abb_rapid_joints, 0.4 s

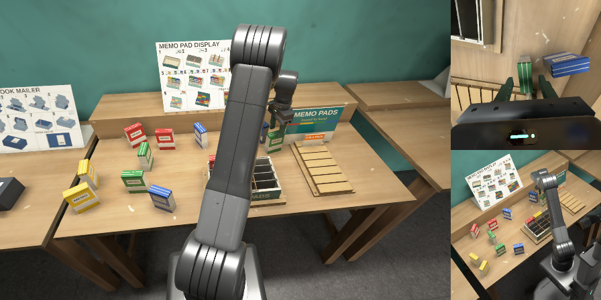R joints 24 52 63 0 65 -129, 599 -305 119, 0 0 -100, 96 27 0, 54. Torso joints 473. Base. Head -6 44. Camera -86 -10 698, 71 -8 -70, -11 -99 0
MoveAbsJ [23.5,51.8,62.6,0.1,65.5,-129.2], vmax, fine, tool0;
g_MoveTo 53.7;
Set_torso [472.9];
Set_base [0.0,0.0,0.0];
Set_head [-6.3,44.2];

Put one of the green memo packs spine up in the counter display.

MoveAbsJ [23.6,52.8,63.0,0.1,64.0,-129.3], vmax, fine, tool0;
Set_base [-0.1,-0.1,0.0];
Set_head [-6.2,44.2];
